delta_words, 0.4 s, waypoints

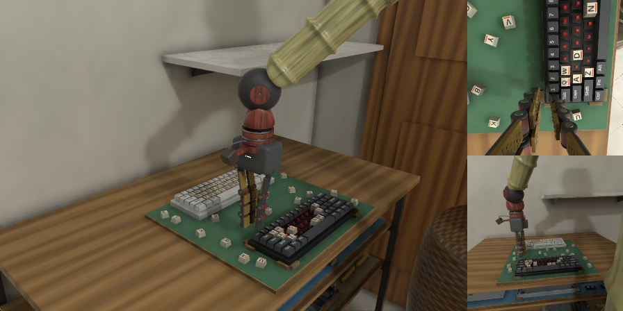R 54 440 744, 1 100 0, 75 -1 -66, 15. Camera 512, 1 37 93, 100 -2 0

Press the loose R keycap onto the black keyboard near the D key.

R left 61 down 19 near 10 ccw 1 open 7
